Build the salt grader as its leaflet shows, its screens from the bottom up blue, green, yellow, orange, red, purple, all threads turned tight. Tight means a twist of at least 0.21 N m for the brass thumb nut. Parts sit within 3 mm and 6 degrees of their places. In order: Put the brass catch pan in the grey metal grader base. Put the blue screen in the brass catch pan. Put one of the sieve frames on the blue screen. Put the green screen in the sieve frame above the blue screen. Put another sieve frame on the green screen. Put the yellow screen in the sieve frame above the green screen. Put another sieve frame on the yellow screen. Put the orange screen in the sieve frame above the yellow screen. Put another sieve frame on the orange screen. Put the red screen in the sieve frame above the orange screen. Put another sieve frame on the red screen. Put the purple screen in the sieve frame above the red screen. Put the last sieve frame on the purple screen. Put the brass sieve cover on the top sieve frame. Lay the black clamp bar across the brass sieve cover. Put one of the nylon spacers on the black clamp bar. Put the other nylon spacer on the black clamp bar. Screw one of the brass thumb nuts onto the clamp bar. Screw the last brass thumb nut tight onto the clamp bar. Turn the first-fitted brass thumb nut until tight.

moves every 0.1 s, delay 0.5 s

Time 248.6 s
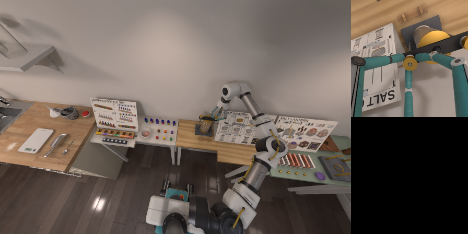C556 R584693380500600500450500586027t500481699i516511699m481509699e617637299

R498499500500436500500i502501501
R498499500500431500500
R498499500500429500500i501500500
R498498500500429500500e499498500
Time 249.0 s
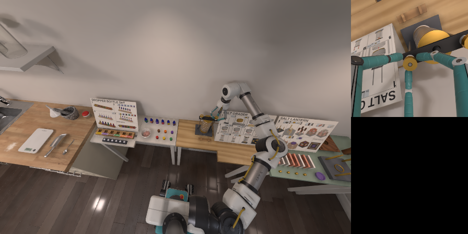C556 R584693380500600500442500581031t500478699i518511699m480510699e617637299

R499498499500429499500
R499498499500429499500
R499498499500429499500
R498499499500429500500
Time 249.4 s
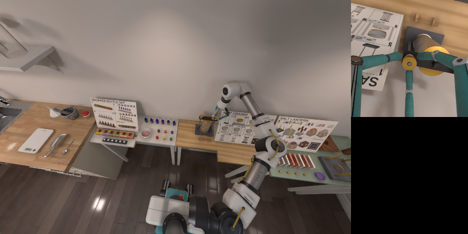C556 R584693381500600500402500522034t500477700i520512699m480511699e617638299

R498499499500429500500
R499499499500429500500
R499498499500429500500
R499498499500429500500
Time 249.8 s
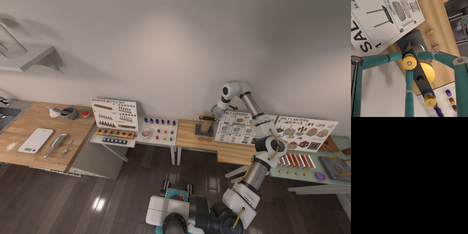C556 R584692381500600500430500429034t500477700i521512699m480511699e616637299

R499498499500429500500
R499499499500429500500
R498498499501429500500
R498498499501429500500
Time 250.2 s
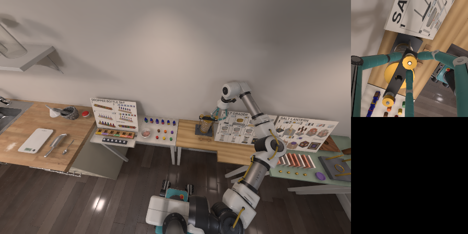C556 R584692381500600500501500400034t500477700i521512699m480511699e616638300

R499498498500429500500
R499499498500429499500
R498499499500429499500e500498499
R498498499500429500500
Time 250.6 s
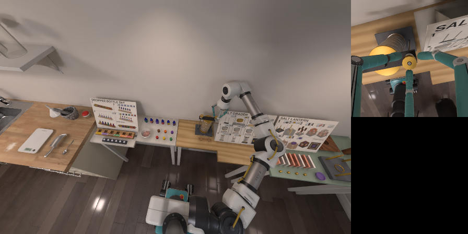C556 R584692381500600500585500448034t500477700i521512699m480511699e616639300

R499498499500430500500
R499498499500430500500t500503500i498498500m502499500
R499499499500429500500t500505500i496497500m504498500
R498498499500433500500t500505500
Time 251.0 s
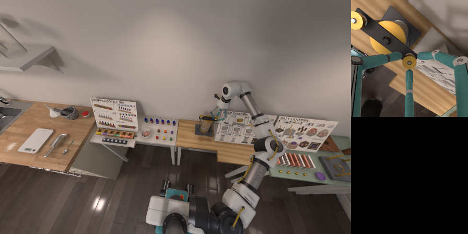C556 R584692381500600500597500524034t500477700i521512699m480511699e617639300

R498498499500454499500t500504500i496498500m504498500
R498499499500478499500t500502499i498499499m502499499
Rt500509497i489494496m511494496
R499499499500499500500t500515495i482489493m518490493
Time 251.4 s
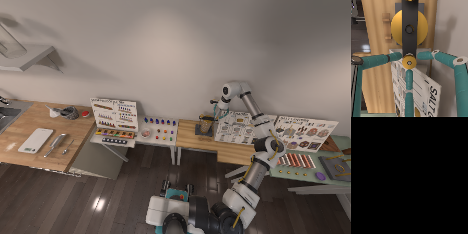C556 R584692381500600500542500591031t500479700i519511699m481511699e617639300

Rt500518494i480487492m521488492
R499498499
R499498499500504500500t500518493i480486491m521487491
R499498499500525500500
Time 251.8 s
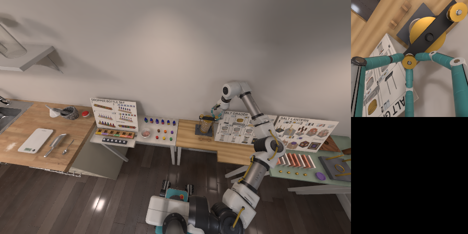C556 R584692381500600500492500600023t500482699i515509699m484509699e616639300

R499498499500548500500i479485491
R498498499500564500500t500518493i478486490m521485490
R498498499500570500500t500519493i477486490
R498498499500571500500
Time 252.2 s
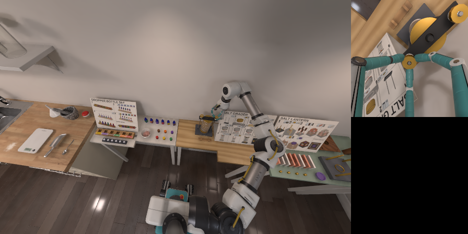C556 R584692381500600500495500600021t500483699i514509699m486509698e617639300

R498498499500571500500
R498498499501571500500e501496498
R498498499501571500500
R498498499500571500500i478485490m521484490
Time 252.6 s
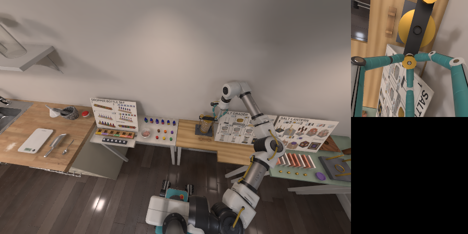C556 R584692381500600500568500574021t500483698i514508698m486509698e616639300

R498498499500571500500
R498498499500571500500
R498498499501571500500
R499498499501571500500m520483490
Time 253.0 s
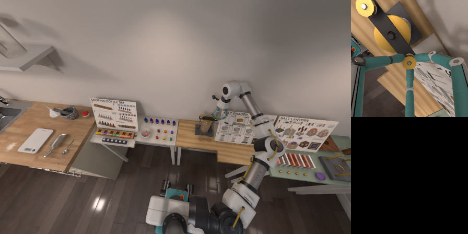C556 R584692381500600500600500504021t500483698i514509698m486509698e616638300

R499498499500571500500
R498498499500571500500
R498498499500571500500
R498498499500571500500
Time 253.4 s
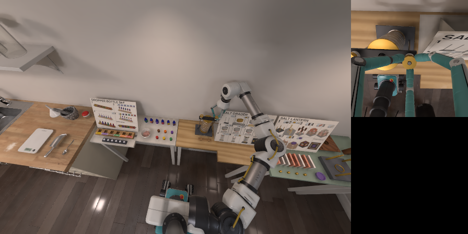C556 R584692381500600500557500418021t500483698i514509699m486509698e616638300

R499498499500571500500
R499498499500571500500e500497499
R499498499500571500500
R499498499501571500500
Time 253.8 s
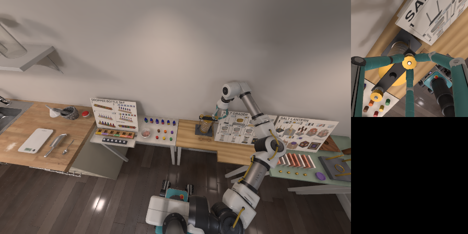C556 R584692380500600500482500402021t500483698i514509698m486509698e616638299

R499498499501571500500
R499498499500571500500t500519494i478484490m520482490
R499498499500571500500t500514496i483488493m515486493
R499498499500571500500t500505499i494496498m505495498
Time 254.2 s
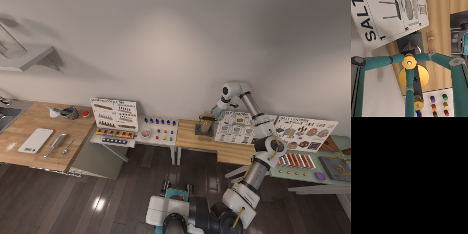C556 R584692380500600500412500453021t500483698i514508698m486509698e616637299

R499498499500567500500t500500499i500501500m500501500
R499498499500547500500t500499499i501501500m499501500
Rt500499500i501501500m498500500
Rt500498500i501501500m498500500
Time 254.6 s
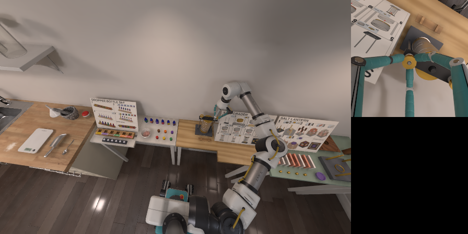C556 R584692380500600500408500540021t500483699i514508699m486509698e617637299

Rt500498500i501501500m498500500
hold
R499499499500496500500t500498500i502501500m498501500
R498499499500475500500t500498501i503501500
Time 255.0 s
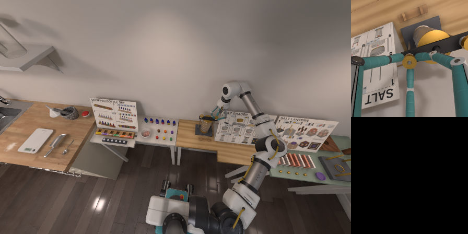C556 R584692381500600500450500587026t500481698i517510699m483510699e616637299

R498499498500452500500m498501500
R498499498500436500500t500499501m499501501
R499499498500430500500i501501500e501500499
R499499499500429500500m499500500
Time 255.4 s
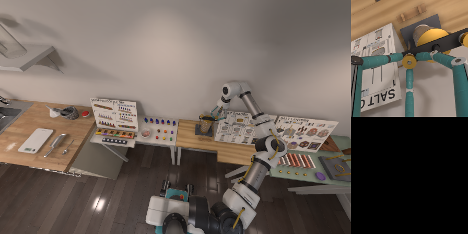C556 R584692381500600500447500585031t500478698i518511699m481511699e616637299

R499498499500429500500
R498499499500429499500
R498499499500429499500
R498499499500429500500
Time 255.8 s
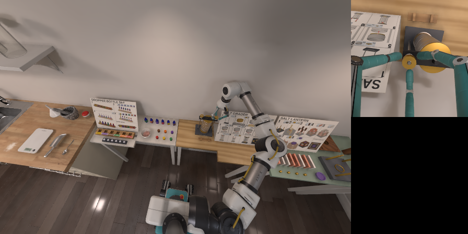C556 R584692380500600500406500533034t500477700i520511699m480512700e617637299

R499498499500429500500
R499498499500429500500
R499499498500429500500
R498499498500429500500
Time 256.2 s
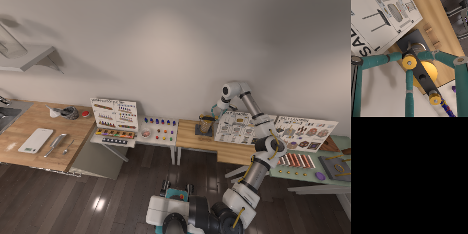C556 R584692381500600500422500437035t500476700i521512699m479512699e616638300

R499499499501429500500
R499498499501429500500
R499498499500429500500
R498498499500429499500e500499499
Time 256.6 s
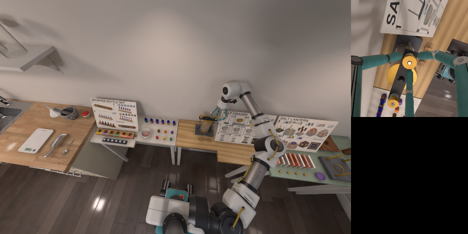C556 R584692381500600500490500401035t500476700i521512699m479512699e616639300

R498499499500429499500
R498499499500429500500
R499498499500429500500
R499498499500430500500
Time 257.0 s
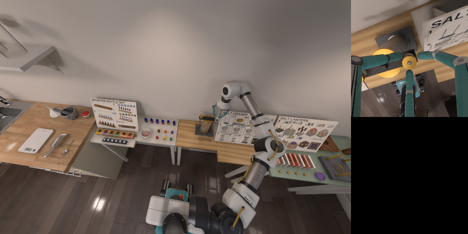C556 R584692381500600500579500439035t500476700i521512699m479512699e617640300

R498498499500430500500
R498499499500429500500
R499499499500429500500t500503500i498499500m502499500
R499499499500429499500t500505500i496498500m504498500
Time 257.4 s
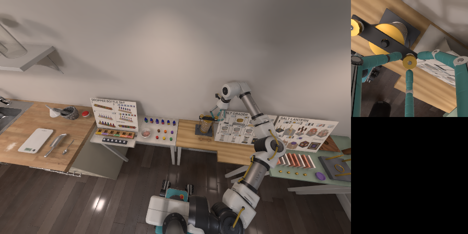C556 R584692381500600500597500524035t500476700i521512699m479512699e617639300

R499499499500433499500t500505500
R498499499500454500500t500504500i497498500m503498500
R498499499500478500500t500503500i497498501m503498501
Rt500505498i495497498m505497498
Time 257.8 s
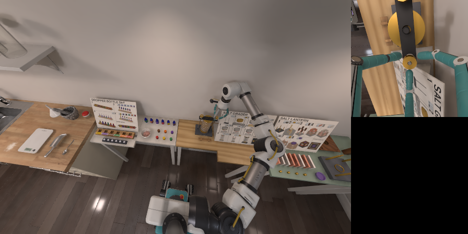C556 R584692381500600500552500585034t500477700i521512699m480512699e617640300

Rt500513495i486492494m515492494
Rt500520493i478487490m523487490
R499498499500504500500t500520493i477487490m524486490
R499498499500525500500
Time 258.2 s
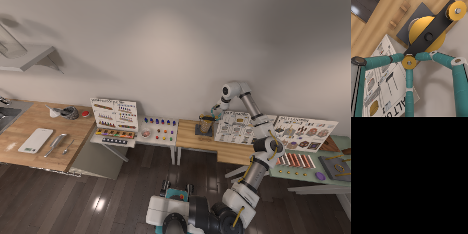C556 R584692381500600500492500600024t500482700i516509700m483509700e617640300

R499498499500548500500e499497501
R499498499500564500500i476489490
R499498499500569500500m522484489
R499498499500571500500
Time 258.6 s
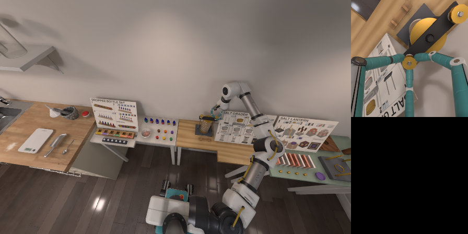C556 R584692381500600500496500600021t500484699i515507698m485509699e617640300

R499498499500571500500
R499498498501571500500
R499498498501571500500i475490490m522484490
R499498498500571500500
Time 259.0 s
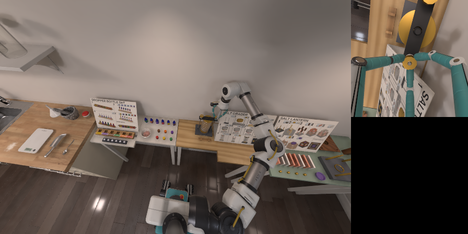C556 R584693381500600500559500581021t500484699i515507698m486510699e617640300

R499498498500571500500e499498501
R498498498500571500500
R498498498500571500500
R498498498500571500500
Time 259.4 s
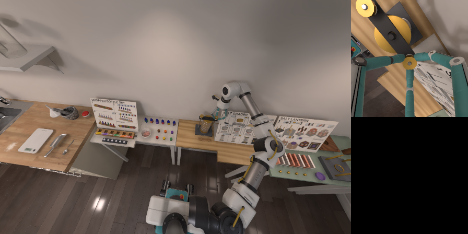C556 R584693381500600500600500493021t500484699i515508698m485509698e617640299

R498498498500571500500
R498498498500571500500i475491490m522483489
R498498498500571500500e500498499
R498498498500571500500
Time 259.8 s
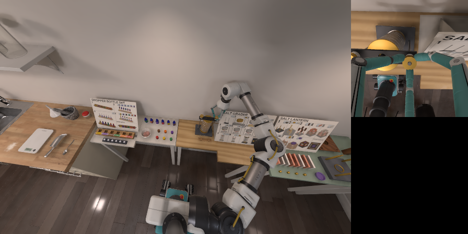C556 R584693381500600500557500418021t500484699i515508698m485509698e617639300

R497498498500571500500
R497498499500571500500
R497498499500571500500i477489490m523484489
R497498499500571500500
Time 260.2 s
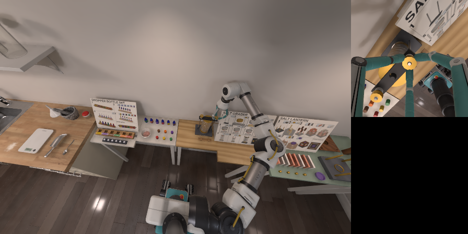C556 R584693381500600500482500402021t500484699i514509698m485509698e617639299

R497498499500571500500
R498498500500571500500e499497500
R498498500500571500500t500514495i483491493m518488492
R498498500501571500500t500505499i494497498m506496498
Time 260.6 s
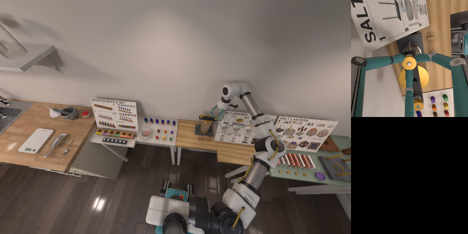C556 R584693381500600500407500463021t500484699i514509698m484508698e616638299

R498498500501567500500t500499500i500501500m499500500
R499498499500546500500t500499500i501502500m499500500
R499498499500523500500t500499500m498501500
Rt500499500i501501500m498501500
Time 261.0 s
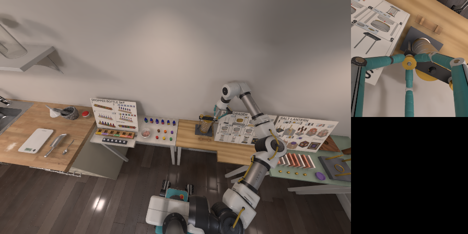C556 R584693380500600500408500540021t500484699i514509698m484509698e616637299

Rt500498500i502501500m497501500
Rt500498499m499500500
R499499499500496500500t500497500i502501500m499500500
R499499499500475500500i502501500m499501500
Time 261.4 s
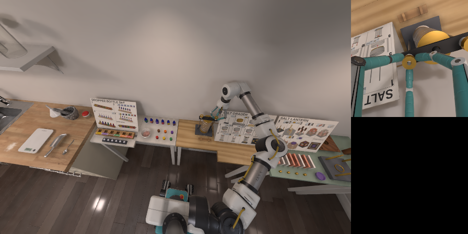C556 R584692381500600500450500587026t500481699i516510698m482510699e616637299

R499499499500451500500t500498501i502500501
R499499499500435500500i502500501
R499499499500430500500
R499499499500429499500m500500501
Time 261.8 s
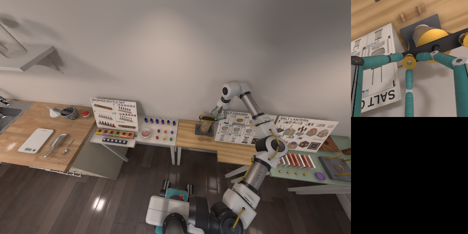C556 R584692381500600500449500586030t500479699i518511698m481511699e617637299

R499499499500429499500
R498499499500429499500
R498499499500429500500e500500500
R498499498500429500500
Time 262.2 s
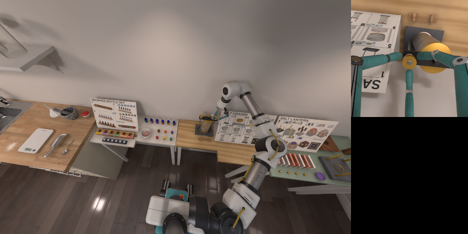C556 R584693381500600500402500522034t500477700i520512699m480512699e617638299

R499498498500430500500
R499498499500429500500
R499498499500429499500
R498499499500429499500
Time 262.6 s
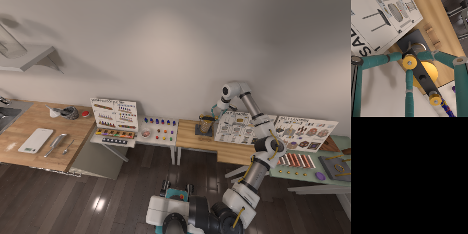C556 R584693381500600500422500437034t500477700i520512699m480512700e617638300

R498499498500429500500
R499499499500429500500
R499498499500429500500
R499498499500429500500
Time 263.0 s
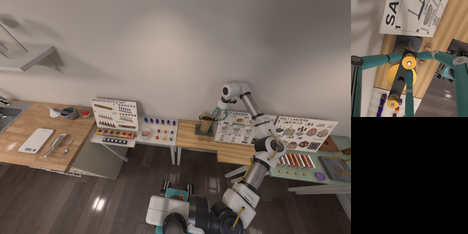C556 R584693381500600500501500400034t500477700i520512699m480512700e617639300

R498498499500429500500
R498499499500429500500
R499499499500429500500
R499499499500429500500
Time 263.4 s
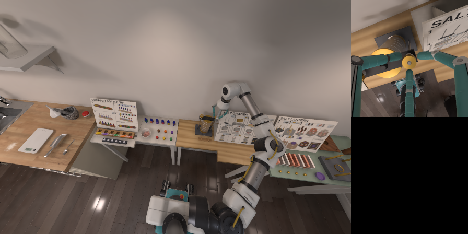C556 R584693381500600500571500430034t500477700i520512699m480512700e617639300

R499499499500430500500e501499498
R498499499500430500500
R498498499500429500500t500503500i498499500m503498500
R498498499500429500500t500505500i496498500m505497500
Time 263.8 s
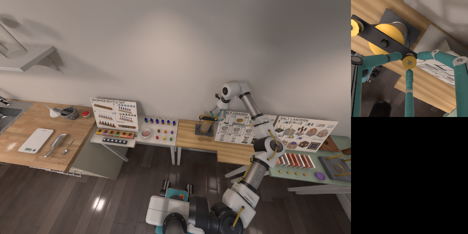C556 R584693381500600500597500524034t500477700i520512699m480512700e617640300

R499498499500433500500t500505500i496498500m505497500
R499499499500454500500t500504500i496498500m504498500
R499499499500477500500t500504499i495497499m506497498
Rt500512496i486491495m516492494
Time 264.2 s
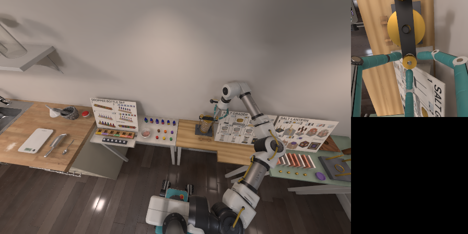C556 R584692381500600500542500591031t500478700i519511699m481510700e617639300

Rt500519493i478486490m525487489
Rt500519493i477487490m525487489
R499498499500505499500t500519493i477487490m525486489
R499498499500525499500
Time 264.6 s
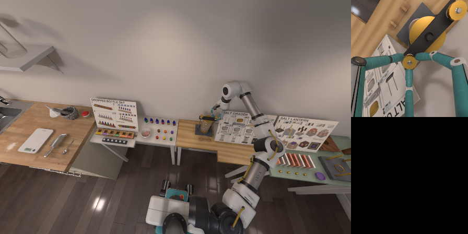C556 R584692381500600500492500600024t500482700i516510700m484508700e617640300

R499498499500549500500i476488490m525485489
R499498499501564500500t500515495i479492492m520486491
R499498499501570500500t500512496i482494494m516488493
R499498499500571500500t500514495i479493492m518486492
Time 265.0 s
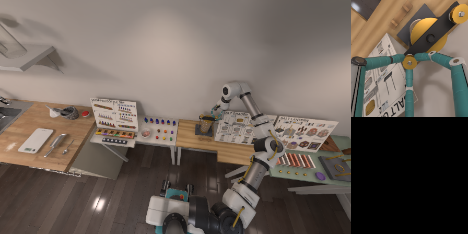C556 R584693380500600500495500600021t500484699i515508699m486509699e617640300

R499498499500571500500t500516494i477491491m521485490
R499498499500571500500t500519493i475490490m524484489e500498499
R499498499500571500500
R499498498501571500500
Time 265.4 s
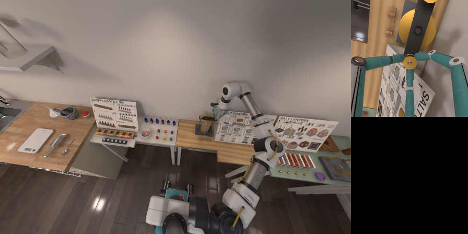C556 R584693380500600500568500574021t500483699i516508699m486509699e617640300

R499498498501571500500
R499498498500571500500
R499498499500571500500
R499498498500571500500
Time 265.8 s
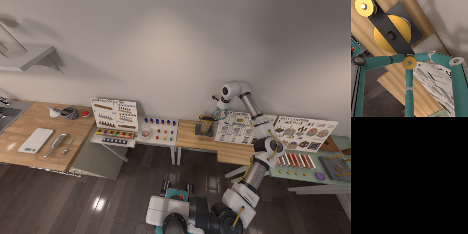C556 R584693381500600500600500504021t500483698i515508699m485508699e617640300

R499498498500571500500e500497499
R499498498500571500500
R499498498500571500500i475491490m524484489
R498498498500571500500
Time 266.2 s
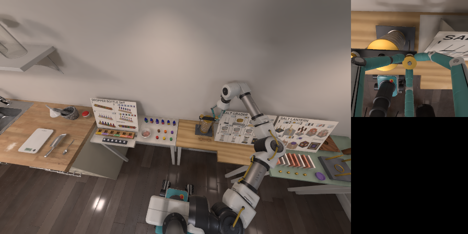C556 R584693381500600500557500418021t500484698i515508699m485508699e617640299

R498498498500571500500
R498498498500571500500
R498498499500571500500
R498498499500571500500
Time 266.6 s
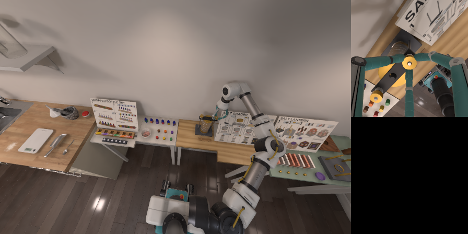C556 R584693381500600500482500402021t500484698i515508699m485508699e617639299

R498498499500571500500
R498498499500571500500e499496500
R498498499500571500500t500513496i481492493m519488492
R498498499500571500500t500504499i494497498m507496498
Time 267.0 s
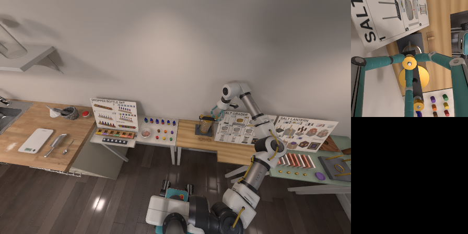C556 R584693380500600500412500453021t500484698i514509699m485508699e617639299

R498498499500567500500t500499500i501500500m499500500
R499498499500546500500t500499500i501501500m499500500
R499498499500523500500t500499500i501502500m498500500
R499499499t500498500i501502500m498500500
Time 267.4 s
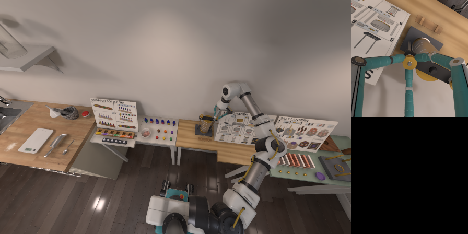C556 R584693380500600500413500550021t500484698i514509699m485508699e617637299

Rt500497500i502502500m497501500
Rt500498500
R499499499500495500500t500498500m498502500
R498498499500475499500i501501500
